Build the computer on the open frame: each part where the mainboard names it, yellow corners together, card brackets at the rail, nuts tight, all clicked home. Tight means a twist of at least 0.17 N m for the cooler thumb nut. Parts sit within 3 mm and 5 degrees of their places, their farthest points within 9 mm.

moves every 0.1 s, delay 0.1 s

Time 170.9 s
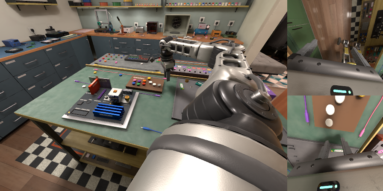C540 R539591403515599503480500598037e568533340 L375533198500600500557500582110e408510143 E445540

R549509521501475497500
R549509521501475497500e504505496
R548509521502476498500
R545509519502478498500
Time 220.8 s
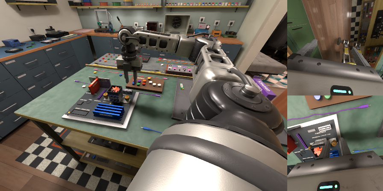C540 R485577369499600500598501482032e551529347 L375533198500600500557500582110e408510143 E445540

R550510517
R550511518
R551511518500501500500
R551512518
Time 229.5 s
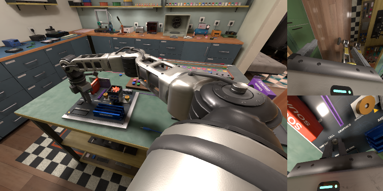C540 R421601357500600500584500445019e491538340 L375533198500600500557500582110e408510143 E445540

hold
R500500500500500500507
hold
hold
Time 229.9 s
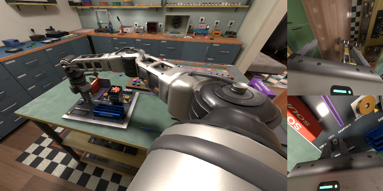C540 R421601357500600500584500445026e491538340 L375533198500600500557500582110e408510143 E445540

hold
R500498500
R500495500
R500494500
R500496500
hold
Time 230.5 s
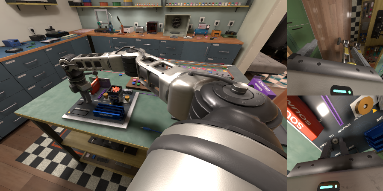C540 R421599357500600500584500445026e491537340 L375533198500600500557500582110e408510143 E445540

hold
R500500500500500500474
hold
hold
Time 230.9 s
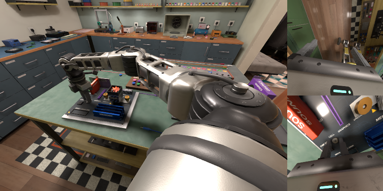C540 R421599357500600500584500445011e491537340 L375533198500600500557500582110e408510143 E445540

hold
R500502500
R500504500
R500508500
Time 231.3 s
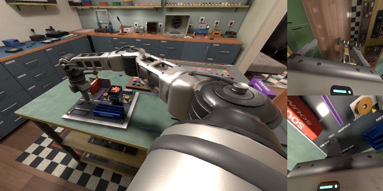C540 R421599357500600500584500445000e491537340 L375533198500600500557500582110e408510143 E445540

R500512500
R500515500
R501519500
R501521499
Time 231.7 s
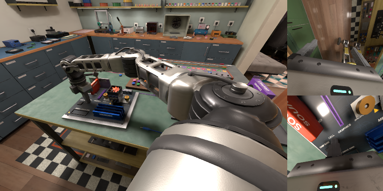C540 R421601358499600501584501445000e490538341 L375533198500600500557500582110e408510144 E445540

hold
hold
R500510500
R500499500e500494500
R500488499
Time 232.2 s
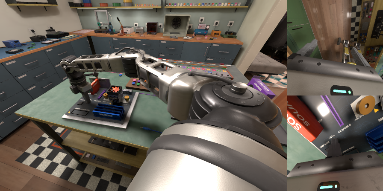C540 R421601358499600501584501445000e490538341 L375533198500600500557500582110e408510143 E445540

R500477500
R505470500
R512467501500499500540
R524466502500498500540
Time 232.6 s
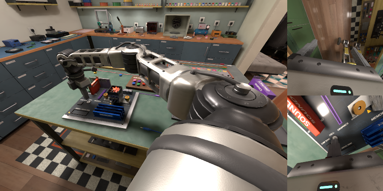C540 R422593357500600500584500445000e492533341 L375533198500600500557500582110e408510143 E445540

R534467502500497500540
R544470503500497500514
R549475504499497500500
R551483504499496499500
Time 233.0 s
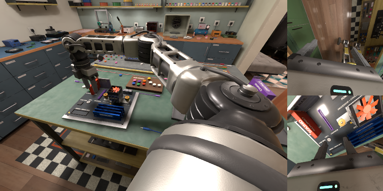C540 R435579358500600501586501449051e507527347 L375533198500600500557500582110e408510143 E445540

R552490503499496499500
R552496503500496499500
R552500504500496500500
R551503504500496500500
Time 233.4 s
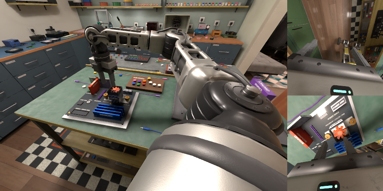C540 R458574360500600500589500453051e529526351 L375533198500600500557500582110e408510143 E445540

R551505503499497500500
R551507503499497499500
R552507503500496499500
R552508504500496499500
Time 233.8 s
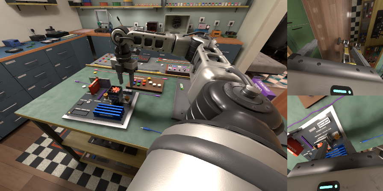C540 R480576362499600500591501458051e550529348 L375533198500600500557500582110e408510143 E445540

R551508504500496500500
R551509504500496500500
R551509503500497500500e539508473
R551509503499497499500e535509471
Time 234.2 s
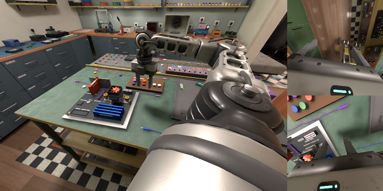C540 R502579363499600500593501464051e570532339 L375533198500600500557500582110e408510143 E445540

R551509503499496499500e532510471
R551509504500496500500
R551509504500496500500
R551509504500497499500
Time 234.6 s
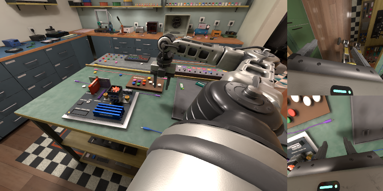C540 R524583365499600500595500469051e584535326 L375533198500600500557500582110e408510143 E445540

R551509504500497499500e522505468
R552509503500496500500e518506470
R551509503500496500500e515505472
R551509504500496499500e513503474
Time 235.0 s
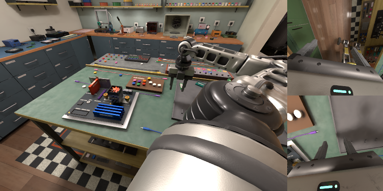C540 R546587367499600500597500474051e594537313 L375533198500600500557500582110e408510143 E445540

R551509504500496499500e510500478
R551510504500496500500e508502480
R551509503500496500500e506503483
R551509503500497500500
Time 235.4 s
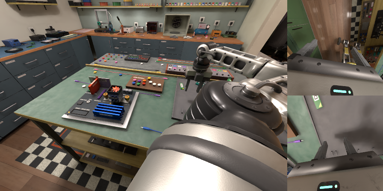C540 R568590368500600500598500479051e598538303 L375533198500600500557500582110e408510143 E445540

R551509504501497499500
R552509504501496499500
R552509504500496500500e500503498
R551508503500496500500
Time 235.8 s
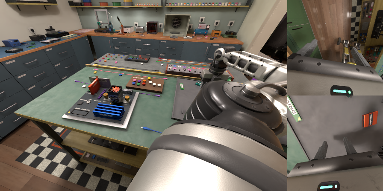C540 R590595370500600500599500484051e600538299 L375533198500600500557500582110e408510143 E445540

R549508503500496499500
R545508503500497499500
R539507504500497500500
R528506503
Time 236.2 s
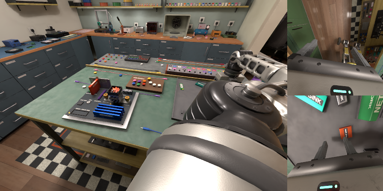C540 R611599371500600499599500489051e599539301 L375533198500600500557500582110e408510143 E445540

R516504502501498499500
R507502501
hold
R500500500
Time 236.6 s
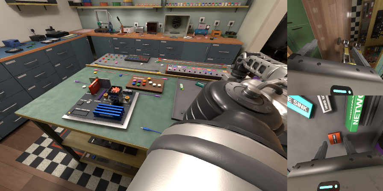C540 R620601372500600500600500492051e598540304 L375533198500600500557500582110e408510143 E445540

hold
R500501500
R499508501500502500500e499507501
R498514502
R499513502500501500500
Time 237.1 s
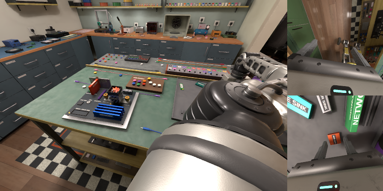C540 R620602372500600500600500491051e598540304 L375533198500600500557500582110e408510143 E445540

R500508501
hold
R500501500
hold
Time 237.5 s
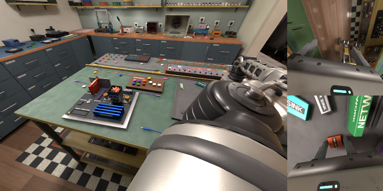C540 R619605373500600500600500490051e597542305 L375533198500600500557500582110e408510143 E445540

hold
R500500500500501500460
R500500500500501500460
R500500500500500500460
R500500500500500500490
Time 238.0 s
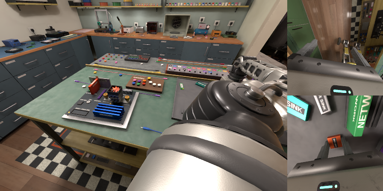C540 R619605373500600500599500490039e597542305 L375533198500600500557500582110e408510143 E445540

R500495500500500500490
R500486500500500500490
R499480499
R497479499
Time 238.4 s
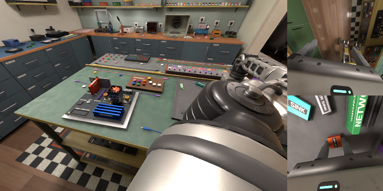C540 R619601373500600500599500490039e597541304 L375533198500600500557500582110e408510143 E445540

R491481499
R482484499
R470487498e503500490
R459489497
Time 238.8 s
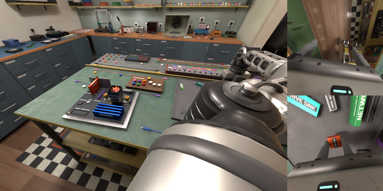C540 R614594372500600500599500490039e599537302 L375533198500600500557500582110e408510143 E445540

R452490496
R450491495499501501500
R449491496
R448492496e499501504
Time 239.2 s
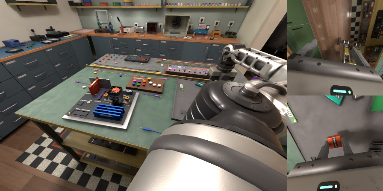C540 R593591370500600500599500489039e600537298 L375534198500600500557500582110e408511143 E445540

R448493496500501500500e498502507
R448492496e496501512
R449492496e495500514
R449493496
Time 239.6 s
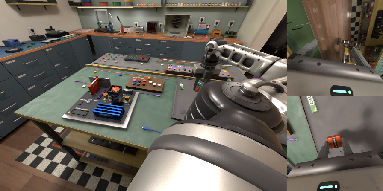C540 R571586368501600500599499488039e599536301 L375532198500600500557500582110e408510143 E445540

R449493496
R449493496
R448493496500501501500e486499527
R448493497e484501528
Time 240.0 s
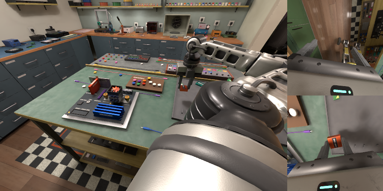C540 R549583366500600500599500488039e596535310 L375533198500600500557500582110e408510143 E445540

R449492497500501500500e481498531
R449492496e477496532
R449493495
R449493496500501501500
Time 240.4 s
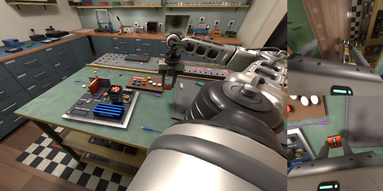C540 R527580365501600500599499486039e587535323 L375532198500600500557500582110e408510143 E445540

R449494496
R448493496
R448493496
R449493497500501500500
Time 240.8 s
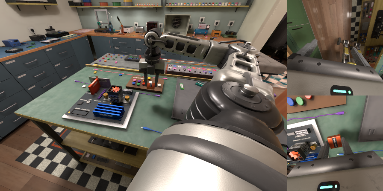C540 R505577363500600500599500486039e574532336 L375533198500600500557500582110e408510143 E445540

R449494496
R449494496
R449494496
R449495496e454492513
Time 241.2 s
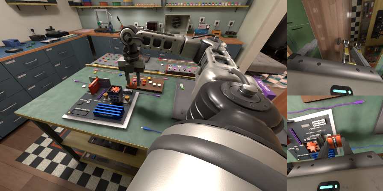C540 R483574361501600500599499485039e555530346 L375533198500600500557500582110e408510143 E445540

R449496496500501501500
R449497496
R448500496
R448502496
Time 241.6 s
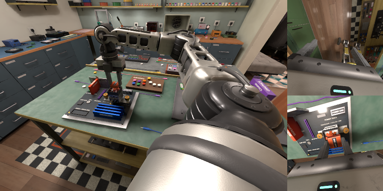C540 R461573359500600499599500484039e535528350 L375533198500600500557500582110e408510143 E445540

R449506496501501500500
R449511496
R449516496
R449520497
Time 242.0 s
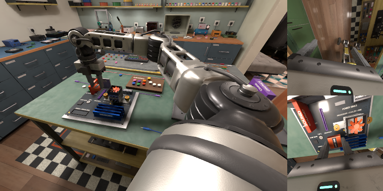C540 R439577357501600500599499483039e512528349 L375533198500600500557500582110e408510143 E445540

R451524497500501501500
R452525497
R460525497
R470524498
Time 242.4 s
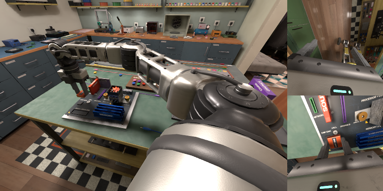C540 R418587355500600499598500482039e490532340 L375533198500600500557500582110e408510143 E445540

R482522500
R492519501
R498513501
hold
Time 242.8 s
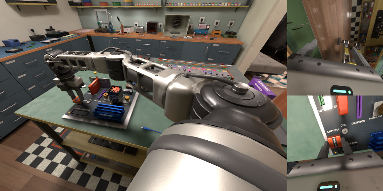C540 R411595355500600500598500482039e480536332 L375533198500600500557500582110e408510143 E445540

hold
hold
hold
R500503500
R500507500
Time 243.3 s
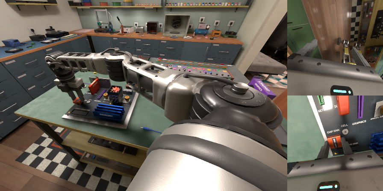C540 R411596355500600500598500482039e480537332 L375533198500600500557500582110e408510143 E445540

R500508500500500499500
R500507500
R500506500
R500506500
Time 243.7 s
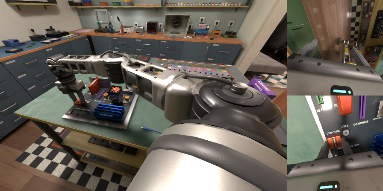C540 R411599355500600500598499482039e479538331 L375533198500600500557500582110e408510143 E445540

R500508500
R500513500
R501518500
R501522500
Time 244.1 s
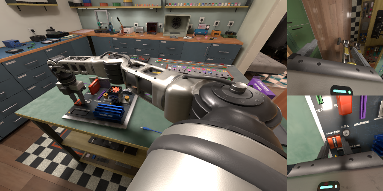C540 R411600355500600500598500482039e478539331 L375533198500600500557500582110e408510143 E445540

R500522500
hold
hold
R500512500
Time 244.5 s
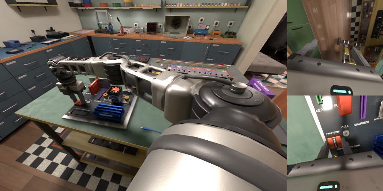C540 R410600355500600500598500482039e477539331 L375533198500600500557500582110e407510144 E445540

R500503500
R499501500
R499500500500500500510
R499500500500500500507
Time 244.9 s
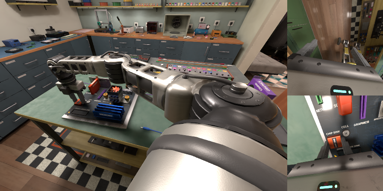C540 R411600355500600500598500482041e479539331 L375533198500600500557500582110e408510143 E445540

R500499500
R501494499
R501487500
R505482502500497500500
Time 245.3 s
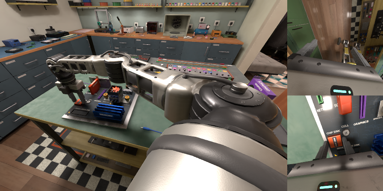C540 R411598354500600500598500482046e479538331 L375533198500600500557500582110e408510143 E445540

R512479504500493500485
R522478507500487500500
R532477510500481500500
R541476513499476500500
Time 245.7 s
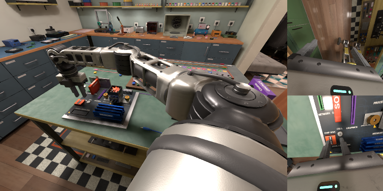C540 R418589357500600501600500496031e486534337 L375533198500600500557500582110e408510143 E445540

R546476514499473499500
R547479515500472499500
R547481515500471500500
R548485515499471500500
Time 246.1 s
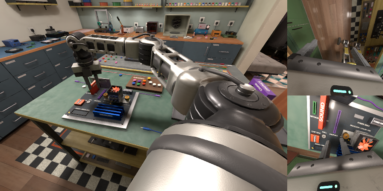C540 R437579363500600501594500535031e505530347 L375533198500600500557500582110e408510143 E445540

R548489515500472500500
R548495515500472499500
R547500515500472499500
R547503515500471500500
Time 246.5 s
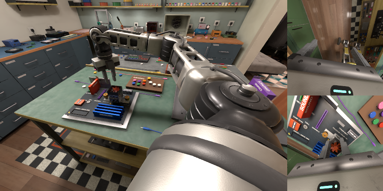C540 R458576370500600500571500570031e525529351 L375533198500600500557500582110e408510143 E445540

R548505515500471500500
R548507515500472499500
R547509515500472499500
R547509515499471500500
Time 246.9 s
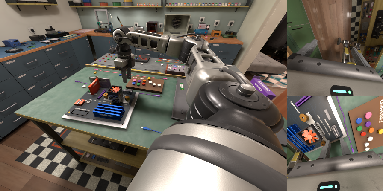C540 R478578376500600501536499593031e543530349 L375533198500600500557500582110e408510143 E445540

R547510515499471500500
R547510515500471500500
R547510515500471500500
R548511515500471500500
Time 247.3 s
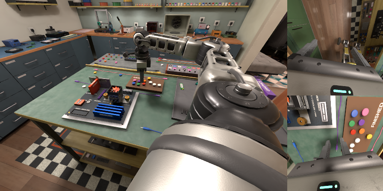C540 R498582383499600500494500600031e558532345 L375533198500600500557500582110e408510143 E445540

R548511515500472499500
R547511515500471499500
R547511515500471500500
R548512515500471500500e518502487
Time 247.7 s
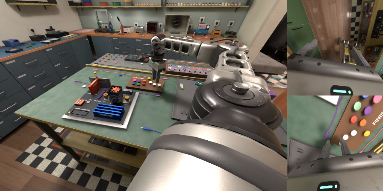C540 R519587390500600500454500589031e569532339 L375533198500600500557500582110e408510143 E445540

R548512515500471500500e515503490
R547511516500471500500e512503491 Le499501501
R547511516501471500500
R547512515501471500500
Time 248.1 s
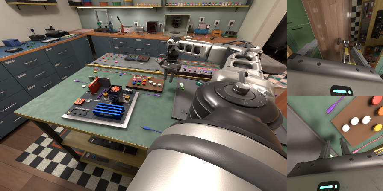C540 R539591396499600500421500562031e575532335 L375532198500600500557500582110e408510143 E445540

R548513514500472499500
R543512513500474499500
R536512512500477500500
R525511509500484500500
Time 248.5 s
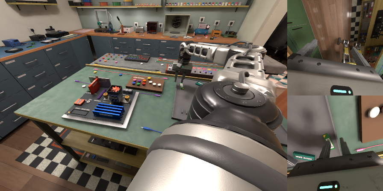C540 R558597402500600500404500527031e577532333 L375532198500600500557500582110e408510143 E445540

R515509505501490500500
R507505502
hold
R500500500500500499500
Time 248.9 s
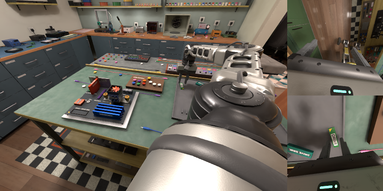C540 R564600404499600500401499515031e576532334 L375532198500600500557500582110e408510143 E445540

hold
hold
R502509500
R503518500
